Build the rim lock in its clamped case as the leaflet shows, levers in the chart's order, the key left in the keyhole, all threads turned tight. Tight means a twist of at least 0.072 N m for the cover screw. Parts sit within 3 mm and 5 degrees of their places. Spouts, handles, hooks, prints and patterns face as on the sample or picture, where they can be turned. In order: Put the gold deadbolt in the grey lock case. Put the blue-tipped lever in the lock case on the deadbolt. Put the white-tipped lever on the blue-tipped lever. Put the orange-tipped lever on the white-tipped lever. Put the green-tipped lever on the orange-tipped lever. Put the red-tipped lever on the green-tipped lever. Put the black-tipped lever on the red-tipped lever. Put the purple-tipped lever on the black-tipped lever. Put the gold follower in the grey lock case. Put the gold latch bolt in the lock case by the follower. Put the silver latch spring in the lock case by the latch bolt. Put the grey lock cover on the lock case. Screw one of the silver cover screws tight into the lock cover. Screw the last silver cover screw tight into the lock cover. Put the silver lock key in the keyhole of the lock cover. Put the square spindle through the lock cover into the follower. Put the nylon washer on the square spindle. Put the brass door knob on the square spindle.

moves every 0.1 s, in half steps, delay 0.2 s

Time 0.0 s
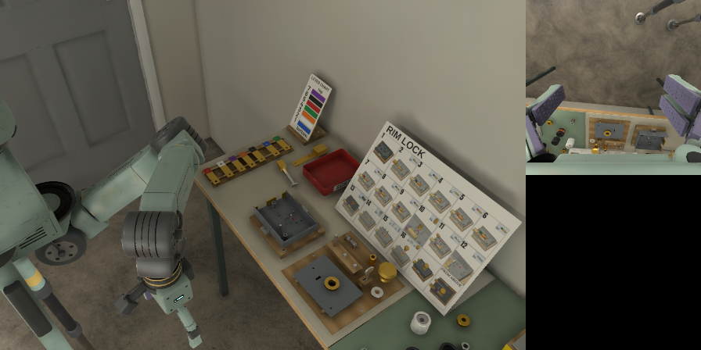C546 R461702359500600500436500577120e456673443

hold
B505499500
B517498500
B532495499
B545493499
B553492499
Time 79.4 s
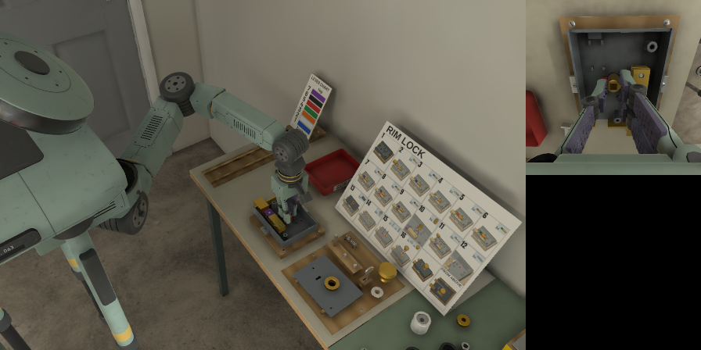C546 R517761469501600500416501446016e444699523

R500502500500500500510
R500502500500500500507
hold
hold
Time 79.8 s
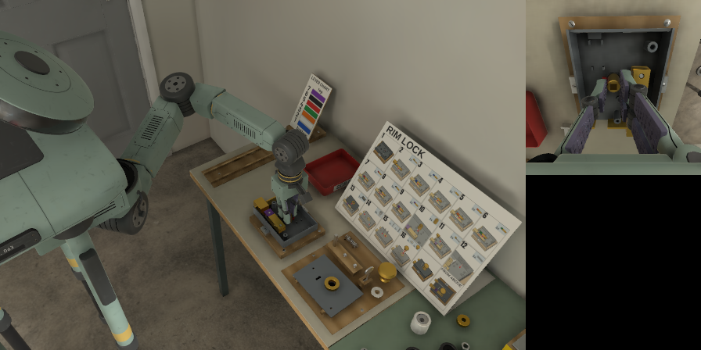C546 R517761469501600500416501446023e444699523

R500494500
R500484500
R501470509
R501460524
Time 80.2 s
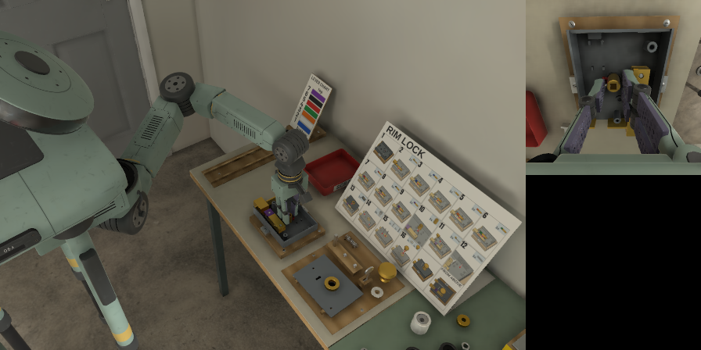C546 R517759469501600500416501446023e444698523

R501468544500502500496
R500486567500506500500
R501506590500508500500
R501514611500508500500
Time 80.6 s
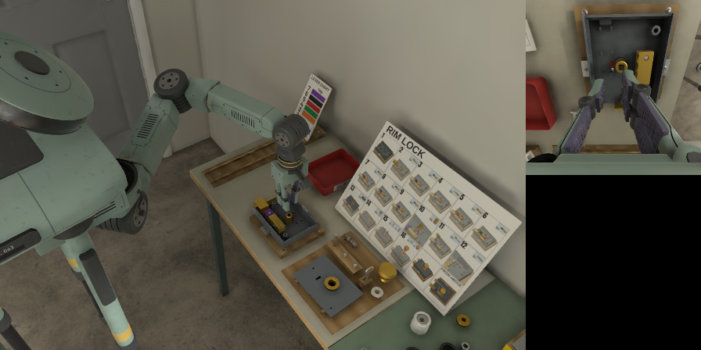C546 R517753479501600500415501448019e439697524

R500516617500508500500
R501514616502508501500
R502514607502508501500
R501518591502506501500
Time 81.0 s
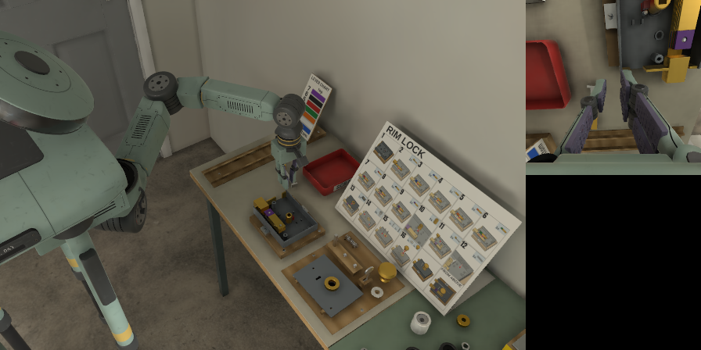C546 R517756503500600500412500453019e430702527

R500524567500504500500
R500534541501504498500
R500536520
R501528507
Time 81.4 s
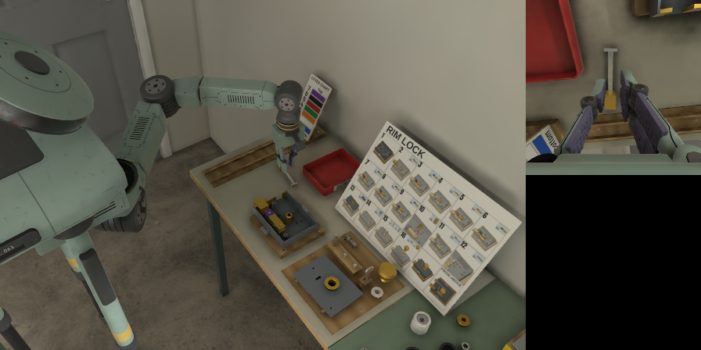C546 R517762519500600499410500457019e427706529

R502514501502500501500
hold
hold
hold
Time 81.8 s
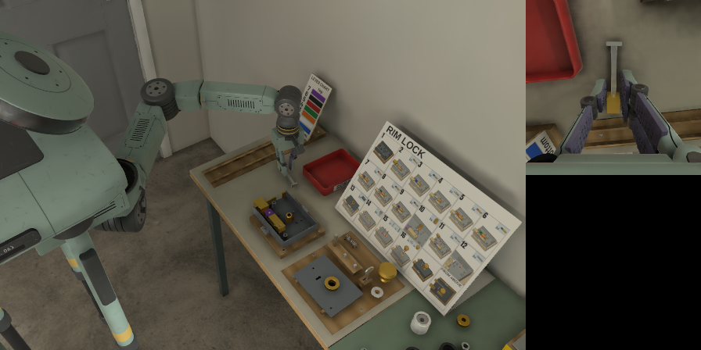C546 R518765520500600500410500457019e428708529

R500506500
R500514500
R500522500
R500524500
R500520500
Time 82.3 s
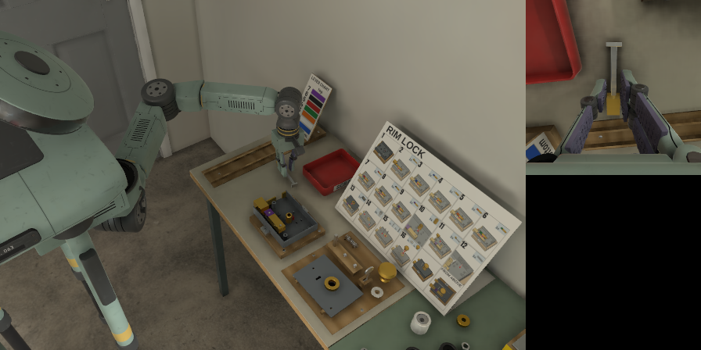C546 R518767520500600500410500457019e428709529

R500512500
R500506500
hold
R500500500500500500481
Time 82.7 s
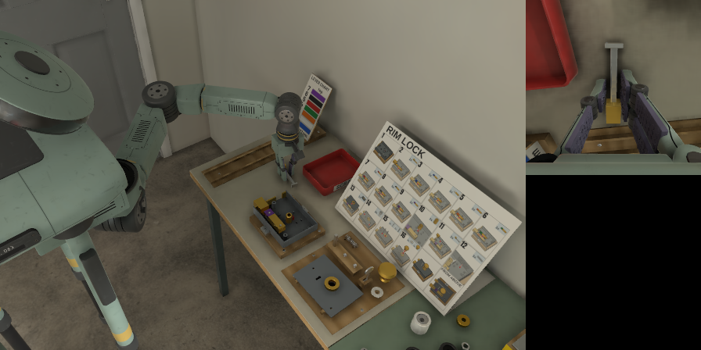C546 R518771520500600500410500457019e428711529

hold
hold
hold
hold
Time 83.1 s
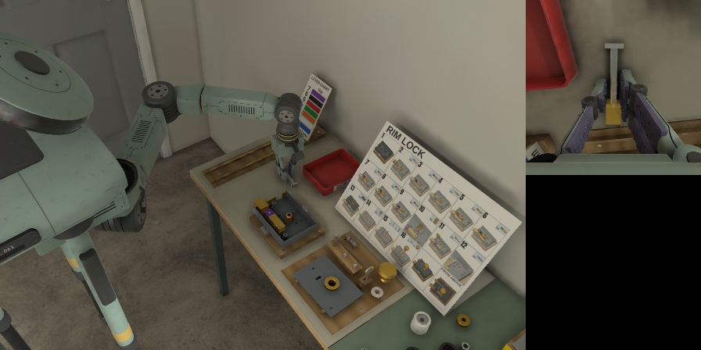C546 R518771520500600500410500457011e428711529

hold
hold
hold
hold
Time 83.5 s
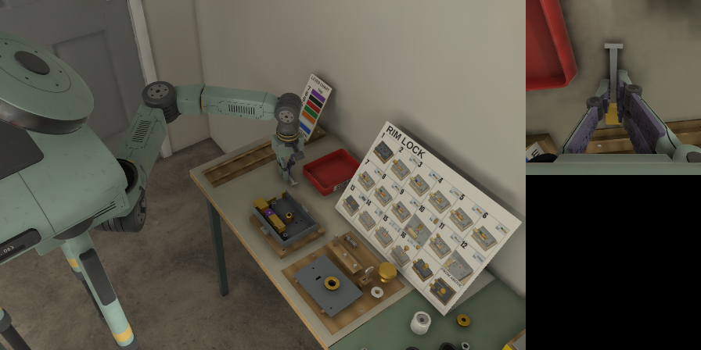C546 R518771520500600500410500457008e428711529

hold
R500492500
R499480497
R500462496
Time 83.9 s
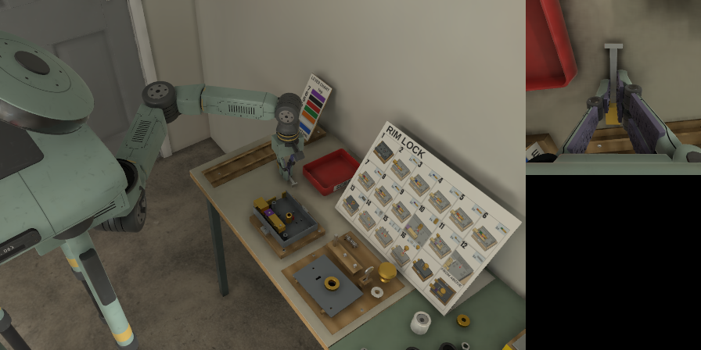C546 R518771520500600500410500457007e428710529

R500448489500498500500
R499446467500496500500
R496452442500494500500
R497460420500492500500
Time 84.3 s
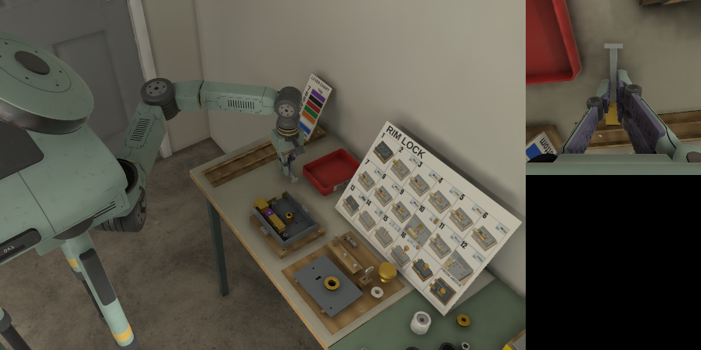C546 R517762518500600500410500456007e428705529

R496472407499490502500
R496478407499490502500
R496480412500490500500
R495484420498492499500
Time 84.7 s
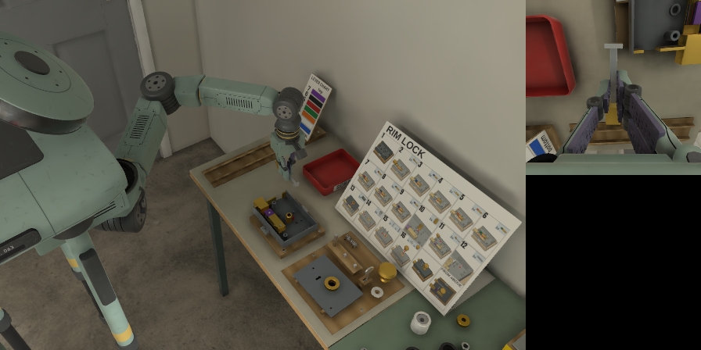C546 R517755500500600501413500451007e431700526

R497494436498494499500
R497512455499494502500
R498526473
R500524489
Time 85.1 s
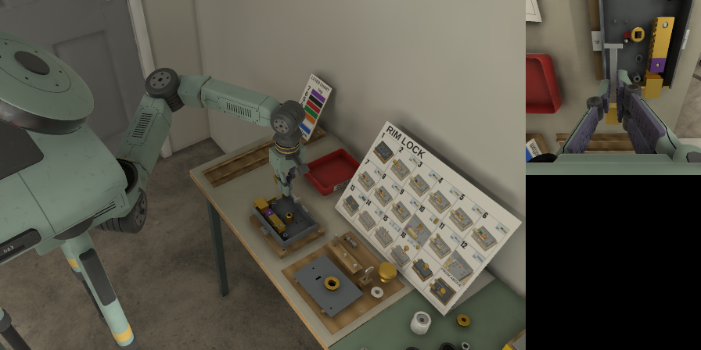C546 R516753484500600500416501445007e436697525

R501516498
hold
R500502500
hold
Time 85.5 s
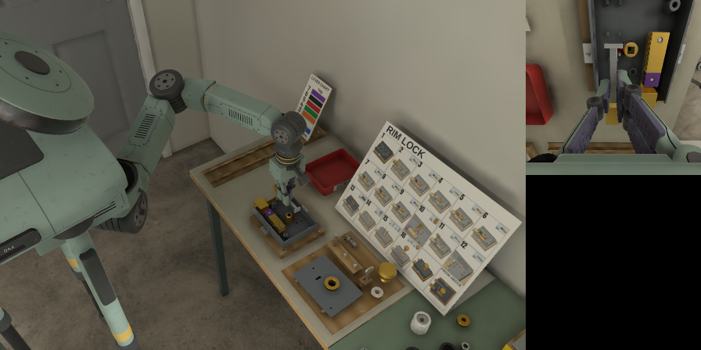C546 R516757482500600500417500445007e437698525

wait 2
R500502500499500497500
R500506500
R500508500
R500510500
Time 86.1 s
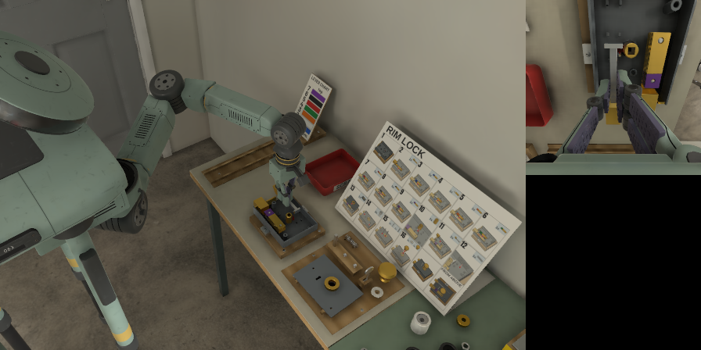C546 R516758481501600500417501445007e436699525

R500510500
R500508500
R500508500
R500510500
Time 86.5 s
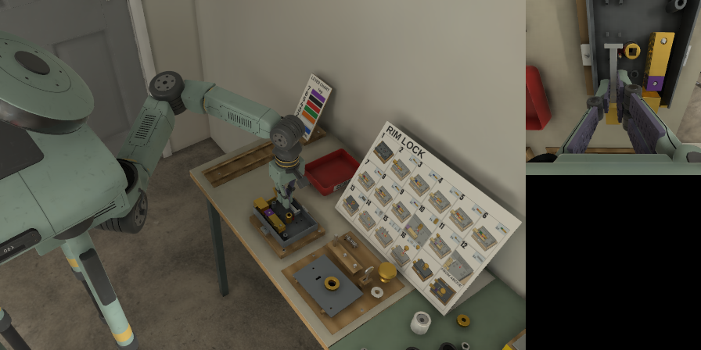C546 R516760481501600500417501445007e436700525

R500510500
R500508500
R500508500
R500510500
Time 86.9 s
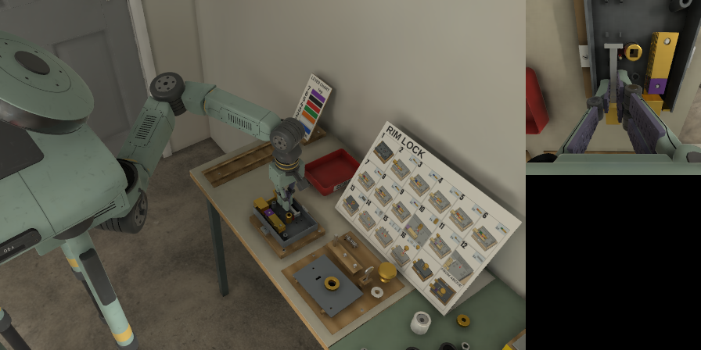C546 R516762481501600500417501445007e436701526

R500510500
R500508500
R500508500
R500508500
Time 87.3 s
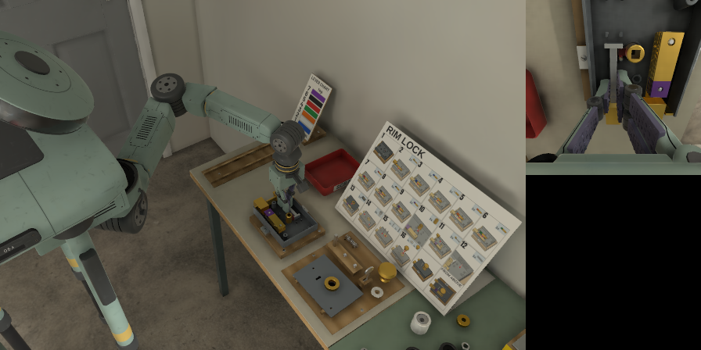C546 R516765481501600500417501445007e436702526

hold
R500500500
hold
hold
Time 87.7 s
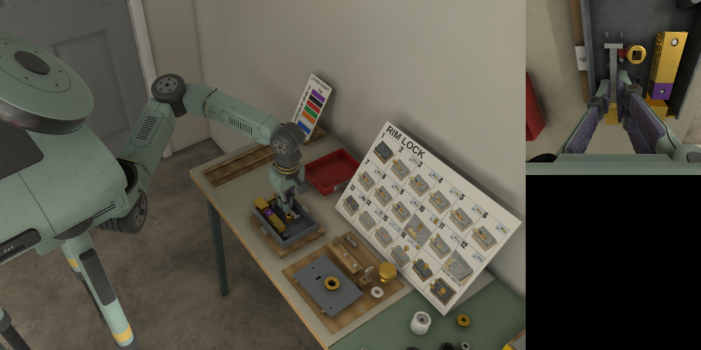C546 R516766481501600500417501445007e437702526

hold
hold
hold
R500500500500500500510
R500500500500500500507
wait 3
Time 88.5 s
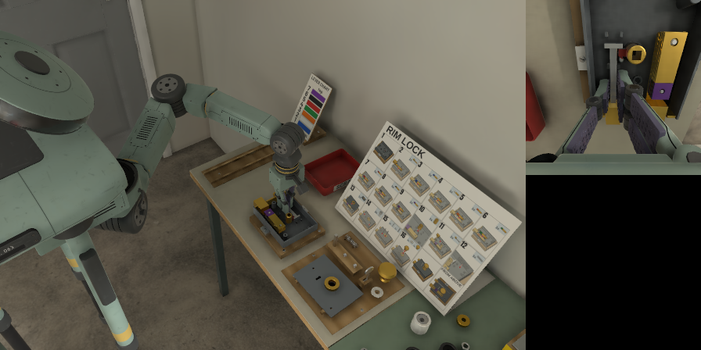C546 R516766481501600500417501445015e437702526

R500494500
R500484500
R500468500
R501450498500500500503
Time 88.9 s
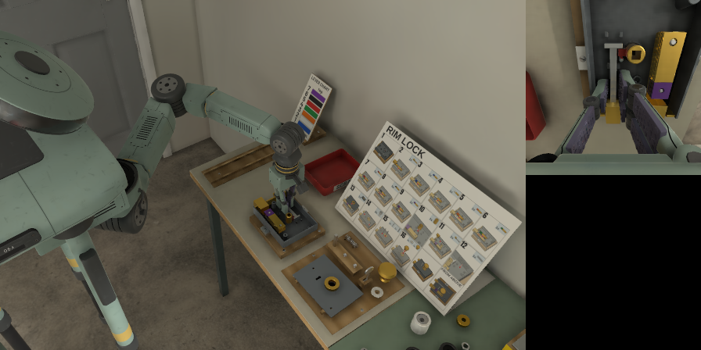C546 R516764481501600500417501445014e436702526

R515448491499500502500
R535462480497500503500
R555482467495500507500
R571498456497500507500
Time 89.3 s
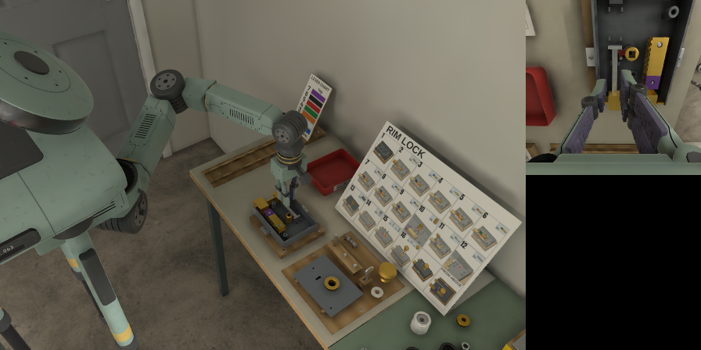C546 R519754479500600499417499445017e440697524

R585508449496500509500
R596510443494500508500
R597512441494500508500
R594512442494500508500
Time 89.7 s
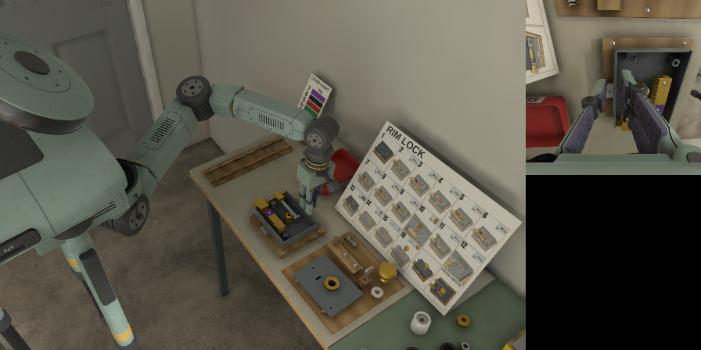C546 R537755469493600495417491445017e462699513

R587514448495500507500
R572516459496500505500
R553524468497500503500
R532536481
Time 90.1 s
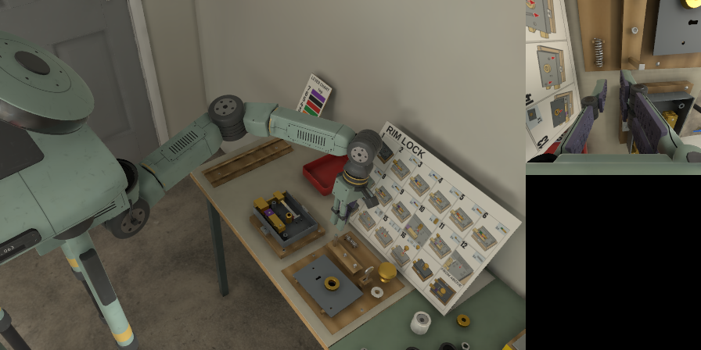C546 R556757457486599491418483445017e481703497

R516534492500500500500
R505524498
R502514501
hold
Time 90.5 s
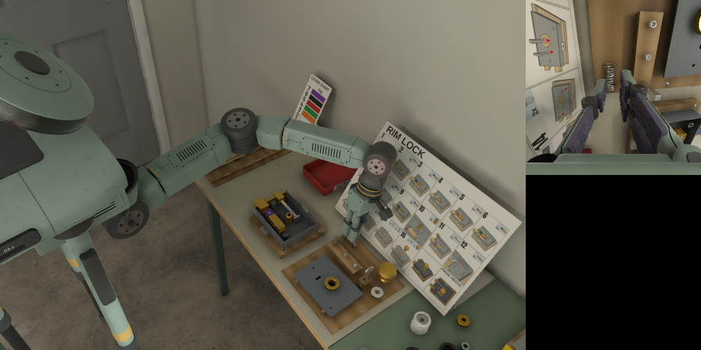C546 R561764454485598490418482446017e486707493

hold
hold
R500506500
R499512497
R499520497
